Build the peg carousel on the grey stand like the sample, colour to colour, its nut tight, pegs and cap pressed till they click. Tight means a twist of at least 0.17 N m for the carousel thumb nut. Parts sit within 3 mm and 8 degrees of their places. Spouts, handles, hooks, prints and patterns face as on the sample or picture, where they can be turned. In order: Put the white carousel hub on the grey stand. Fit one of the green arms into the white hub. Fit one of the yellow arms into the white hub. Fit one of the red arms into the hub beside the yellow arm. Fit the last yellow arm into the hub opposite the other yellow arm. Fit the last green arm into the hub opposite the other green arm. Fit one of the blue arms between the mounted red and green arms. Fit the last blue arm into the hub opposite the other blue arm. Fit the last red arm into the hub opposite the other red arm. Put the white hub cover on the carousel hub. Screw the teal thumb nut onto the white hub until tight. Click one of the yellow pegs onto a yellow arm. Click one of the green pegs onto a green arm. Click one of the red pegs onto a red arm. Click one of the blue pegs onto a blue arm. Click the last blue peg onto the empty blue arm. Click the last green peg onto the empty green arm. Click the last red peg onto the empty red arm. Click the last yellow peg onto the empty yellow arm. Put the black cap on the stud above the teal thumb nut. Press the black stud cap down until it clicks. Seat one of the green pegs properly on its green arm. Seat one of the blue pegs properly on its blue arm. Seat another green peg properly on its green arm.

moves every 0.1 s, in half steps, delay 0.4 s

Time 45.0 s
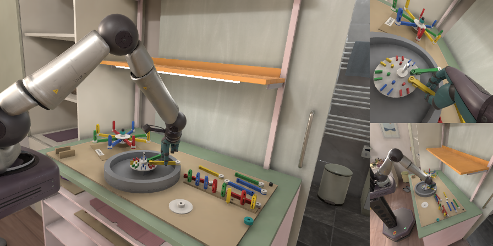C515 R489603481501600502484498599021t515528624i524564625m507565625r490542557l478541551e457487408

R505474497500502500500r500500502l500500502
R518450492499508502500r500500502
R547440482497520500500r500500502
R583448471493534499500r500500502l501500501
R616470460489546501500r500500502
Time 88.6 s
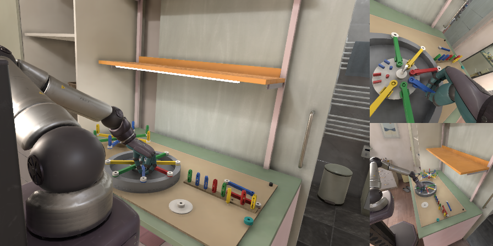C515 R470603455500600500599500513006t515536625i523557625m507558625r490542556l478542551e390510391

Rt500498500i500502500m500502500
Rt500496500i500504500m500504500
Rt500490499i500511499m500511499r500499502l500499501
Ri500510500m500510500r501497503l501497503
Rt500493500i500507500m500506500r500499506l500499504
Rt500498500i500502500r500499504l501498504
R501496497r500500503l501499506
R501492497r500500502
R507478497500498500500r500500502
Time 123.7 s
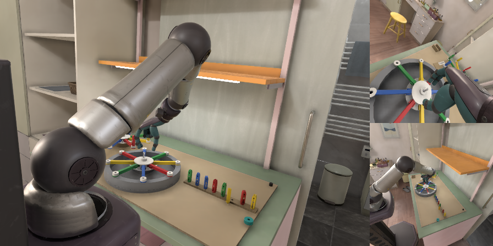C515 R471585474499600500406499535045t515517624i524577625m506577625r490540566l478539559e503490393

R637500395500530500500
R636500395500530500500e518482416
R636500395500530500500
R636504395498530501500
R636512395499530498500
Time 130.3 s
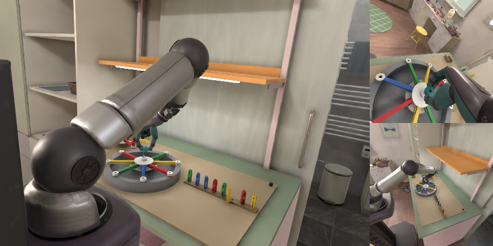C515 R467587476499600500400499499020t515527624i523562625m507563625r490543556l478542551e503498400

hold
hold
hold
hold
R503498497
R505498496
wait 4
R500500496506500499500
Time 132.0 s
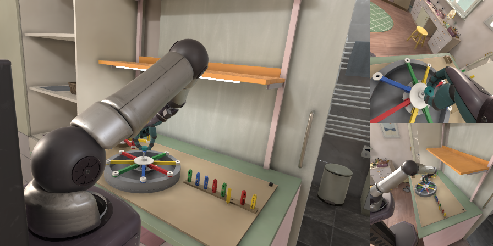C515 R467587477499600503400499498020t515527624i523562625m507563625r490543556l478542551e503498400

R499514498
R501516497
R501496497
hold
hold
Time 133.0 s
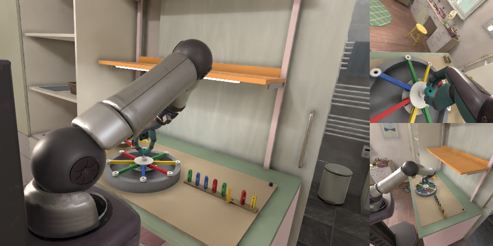C515 R466590477498600509400498498020t515527624i524562625m506563625r490543556l478542551e505498399

R501480497
hold
hold
hold
hold
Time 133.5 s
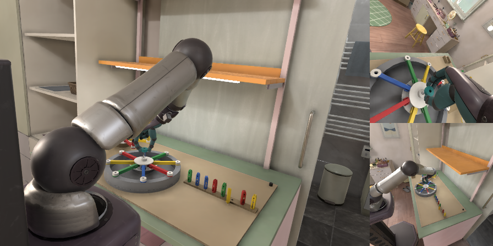C515 R467588477498600509400498498020t515527624i524562625m506563625r490543556l478542551e505498398

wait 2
R499500498
R497502499498500501500
R497506499
R499508498
R499512498
R501512497
R501514497
R501514497t502520494i498493498m499487494
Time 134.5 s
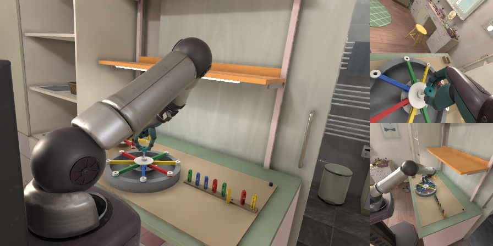C515 R466588477498600508400498498020t515527624i524562625m506563625r490543556l478542551e504497398

R501514497
R499514498
R499512498
R499514498
R500514496
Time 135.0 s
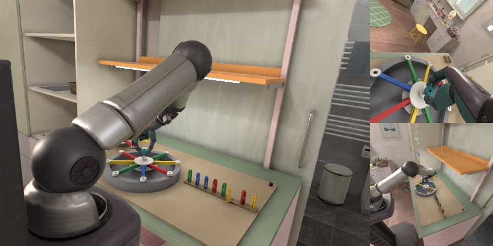C515 R466591477498600508400498498020t515527624i524562625m506563625r490543556l478542551e505499399

R500512496
Rt499520494
R501502497t499518494i499494498m500489495
Rt498515496i499495499m500491496
Rt499514496i499496499
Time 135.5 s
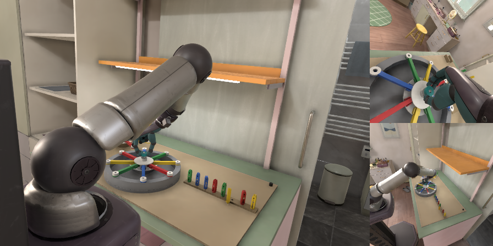C515 R466594477498600508400498498020t517527624i524562625m506562625r490543556l478542551e505501400

Rt499515496i499495499
R501500497500504500500t499518495i499493498m500489495r500501500
R501500497499536503500t500529489i498488495m499484492r500500501
R501500497498580505500t502536485i498484494m499481490
R501498497500616509500m499480490
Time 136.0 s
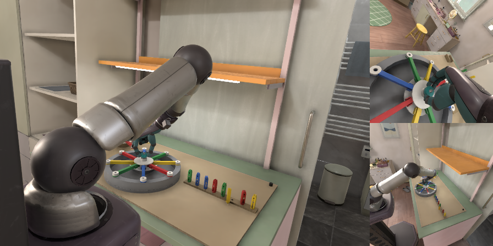C515 R466595477498600508400498498020t516527624i523562625m506562625r490543556l478542551e505501401

R501498497498634510500t503537485r500501500
R500500496498638512500t503536484
R500500496498640512500t505537484m496479489
R500500496498640512500
R500500496498640510500t509536484m495478488r500500499
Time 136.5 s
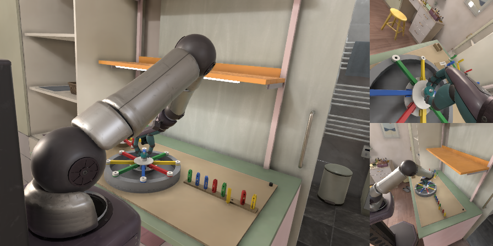C515 R466595477498600508409495540019t514528624i524561625m508562625r490543556l478542551e506496395

R500500496498630510500e336438530
R500498496499618507500
R503498497501608506500t505534485i497484493e346474527
R502496499501604506500t500532486i496483493m506481490e388492524
R502496499501604506500e436508523
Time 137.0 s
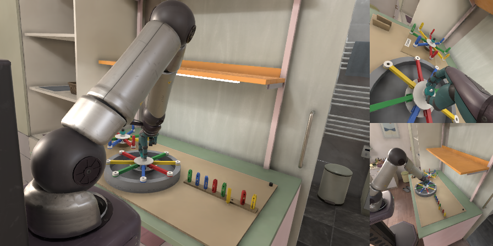C515 R466595477498600507484493598018t513529624i525561625m504563625r490543556l478542551e492480390

R501498497497608508500t497532486i496482493
R500498496495620509500
R499498494496630511500t495533486
R498500494496636511500
R498500494496638511500t494533486m505482490
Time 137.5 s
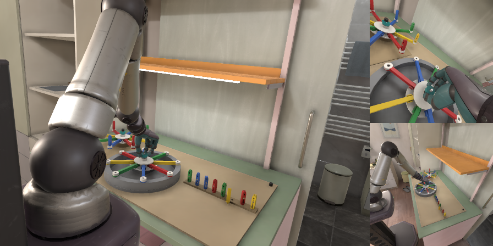C515 R466595477498600509558494581015t521531623i523562625m500558623r490543556l478542551e465474396

R496500495497638512500
R498500494497640512500t493533485
R496498495497638512500t495536484i498483493m500482491
R498500494496622511500i498485494
R498500494497580508500t504537484i498487495
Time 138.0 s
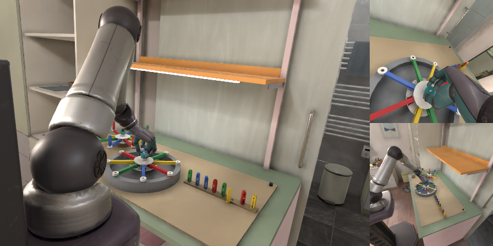C515 R467595477498600508600502501017t519529624i522562625m503560624r490543556l478542551e460483405

hold
Rt508536485i498489496m499479490
hold
hold
R495502493t502523493i498492497m505486494
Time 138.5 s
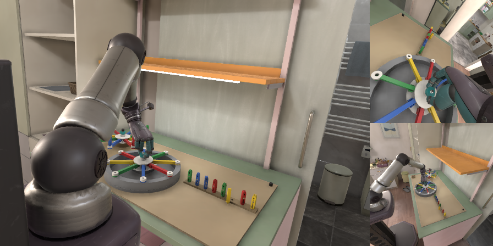C515 R467595477499600508567507427018t508528624i523558624m506563624r490543556l478542551e461496416

R492504492t497504499i500498499m503497499
Rt496498500i500501500m501503501
R494504496500492500500t495497499i500502500m499505500
R496504495501456497500t496493499i500507500m500510500r500499501l500499501
R498502496502414495500t500490499i500512500m502513501r500499502l500500503
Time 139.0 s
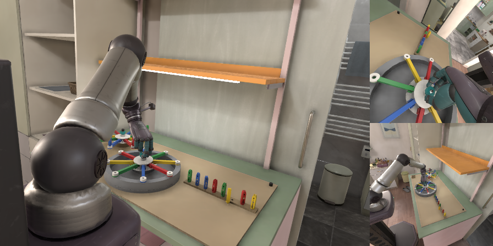C515 R466595477498600508565507425018t515528624i523561625m502560624r490543556l478542551e462497417

R500498496503380492500t503494500i499513500m503509501r500498506l500499504
R501496497504368489500t504498500i499508500m503504501r500499504l501498506
R501496497503364488500i500502500m502501500r500499507
R501498497503364488500i500498500r500499505l500500503e505436441
R498498496502364488500m501500500l500500502
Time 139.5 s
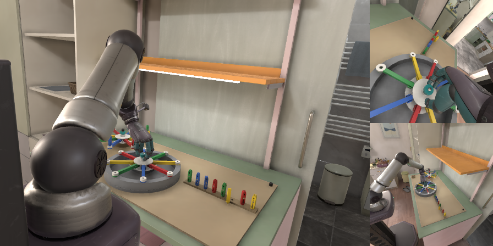C515 R465596476498600508583506445038t511519624i524571625m503572625r490542557l478541553e461495415

R500498496502366490500
R498496496504366489500r500500501
R501498497504366489500
R499500494502370490500l501500501e566482461
R499500492500376491500
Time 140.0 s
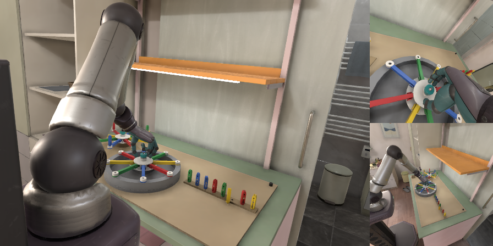C515 R466595477498600508593499537041t514518624i524574625m506574625r490540565l478540558e462481404

R500500491500376491500
R501498493502374490500
R504498494503398492500
R507496497503438497500
hold
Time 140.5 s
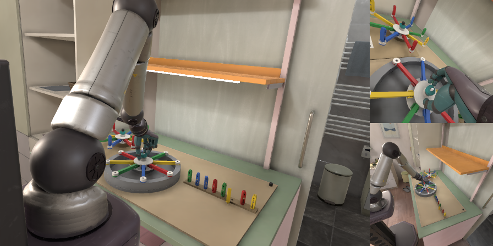C515 R465595477499600508526493596041t514518624i523574625m506574625r490540566l479539560e471475394

hold
hold
R503496501t501501500i500499500m500498500
R503496503t501504500i500496500m500495500
hold
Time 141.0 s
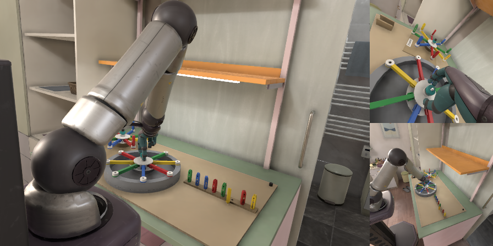C515 R466595476499600508472492596041t514518624i523574625m506574625r490540566l479539560e493480390

R502496499501506502500i500496500m500495500
R501498497500540504500t500503500i500496500m500495500
R499498498499580507500m500495500e394464522
R499498498499606507500t500503500i500496500m500495500
R499498498499612507500t500503501i500496501m500501500e341468530
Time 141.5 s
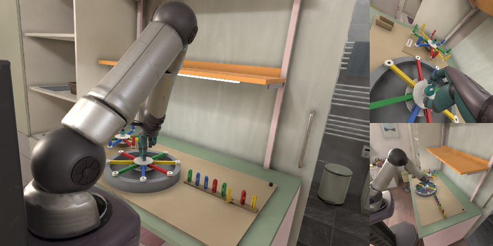C515 R466595477498600508472492596034t515522624i523571625m506570625r490540566l479539560e493480390

R504496498499616507500t500503501m500501500e375488528
R505496496497622508500t499504500i500495500
R504498494495630509500t499505500i500493500e454522540
R500502491496632511500t500501500i500493500
R499502492496634511500t502513497i499494498m500494498r500500499l500500499
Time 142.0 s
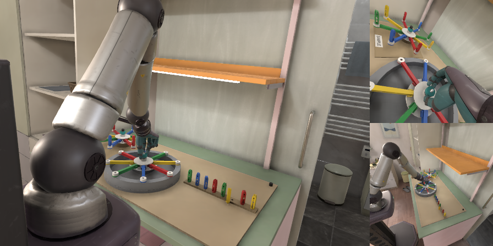C515 R466595477497600508529493595026t516525624i523565626m506567626r490540566l479539560e474475393

R499502492496634511500t504527490i497487494m500487495r500500497l500500497
R497502493494634511500t506540482i496482491m499482492
R499500494494634511500t505537484m499484493r500500497
R499500494494634511500t505536484i497479492m499483493r500500497l501500498
R497500493497634512500l501500498
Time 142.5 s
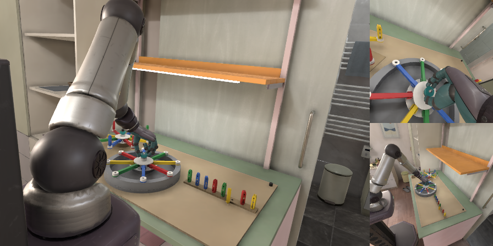C515 R466595477498600509594499534021t514527625i524562626m506565625r490540566l479540559e462479401

R498502494498614510500i497480492r500500497l500500498
R498502494499574507500t504537483i495482493r500500497l500500498
hold
Rr500501497l500501498
R498502496
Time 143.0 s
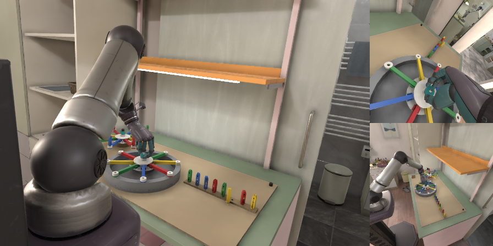C515 R466595477499600508581506442018t515529624i526560625m506564624r491540561l479540555e461492414

hold
Rt503530488i497485494m500487495l500500499
R498504494t501512497i499494498m500495498
R498506494t500499500i500501500m500501500r500500501l500500501
R498506494t500497500i500503500m500503500l500500501
R498506496501494502500t500496499i499504500m500505500
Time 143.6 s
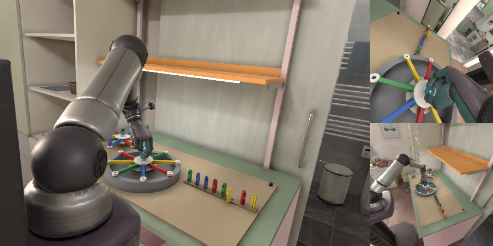C515 R466594477499600508566507425018t515529624i524561625m506564625r491541557l479541552e463497417

R498504496501460497500t499490499i499513499m500513500r500500502l500500502e486482488
R501502497502418495500t499492500i499514500m500508501r500498503
R501498497502384490500t499495500r499499506l501498503
R503496497502370490500i499502500l501498503
R501496497504366489500t500501500l501499503
R501496497504366489500i500497500r500500502l500500502e507434440
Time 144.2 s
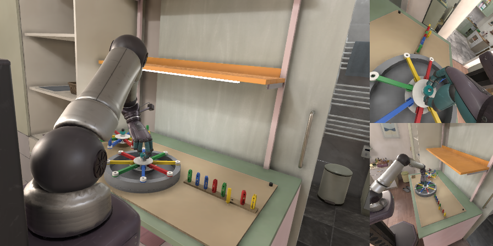C515 R466596476498600508569507428030t516523624i525567625m506570625r491541558l478540553e462497417

R499498498504366489500r500500502l500500502
R499498498503366488500
R499498498503366488500r500501501
R500498496504366489500l500500501
R499498494502372490500e563480460
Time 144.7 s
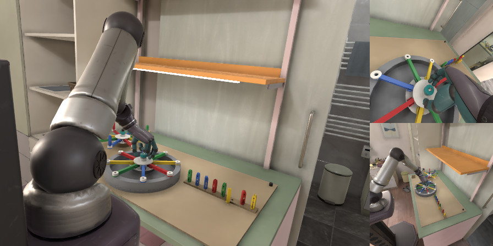C515 R466595477498600508600501508041t515519624i523575625m506575626r490540565l479539558e462484406

R499500492500376491500e599498466
R501500493500378491500e637518469
R503498497503374492500
R506496498504398494500
R508494499503436497500
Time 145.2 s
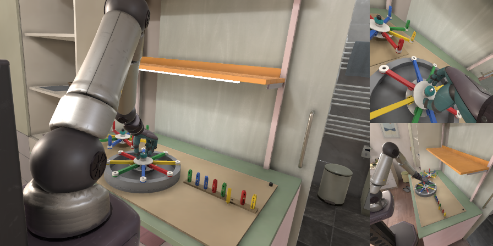C515 R466595477499600508551493586041t515519624i524574625m506575626r490540566l479539559e467475396

hold
hold
hold
hold
hold
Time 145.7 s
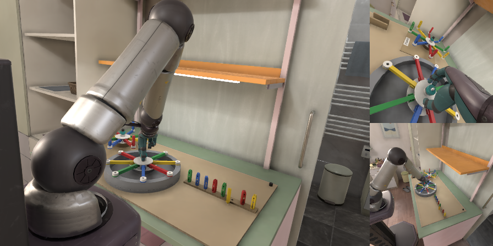C515 R466596476499600507475492597041t515519624i524574625m506575626r490540566l478539560e492480390

R500498500t500505500i500495500m500494500
R501496502
Ri500495500m500494500
R502496499501506502500t500504500i500495500m500494500
R502498499500538504500i500495500m500494500
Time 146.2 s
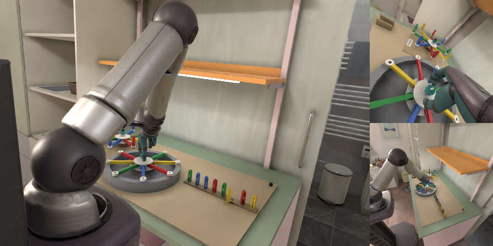C515 R466595476498600507472492596041t515519624i524574625m506575626r490540566l478539560e494480390

R501500497499576507500t500504500i500495500m500494500
R499500498499600507500t500504500i500495500m500500499
R498498496499606507500t500504500i500495500e332466529
R501496497501606506500t500499500i500494500e356482525
R504494498499612507500t501508498i499496499m500493498r500500499e405502526
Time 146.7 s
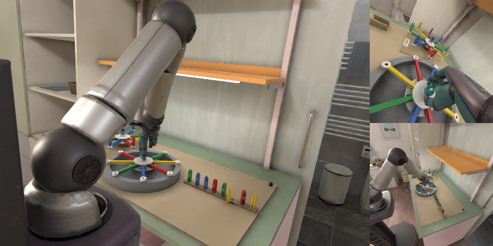C515 R466595477497600508482492598025t515525624i524566625m506566626r490540566l478539560e492480390

R506496498497620508500t503522493i498491496m499486495r500500497l501501498
R503500492495628509500t505536485i497486493m499482493
R499500492493632509500t505537483i497485493m499483492r500500497l501501497
R497500493494634511500t503536484i497485494m500482492r500500497l501500497
R497500493496634511500
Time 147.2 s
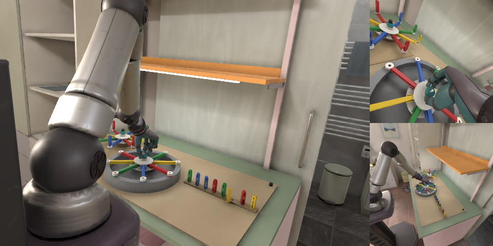C515 R466595478498600509555493583021t514527624i524561626m506565625r490540566l478539560e465474395

R497500493497634512500m500481492r500500497l500500498
R497500493496632511500r500500497l500500498
R498500494497634512500
R498500494497626512500t502535484r500501497l500501498
R498500494498590510500
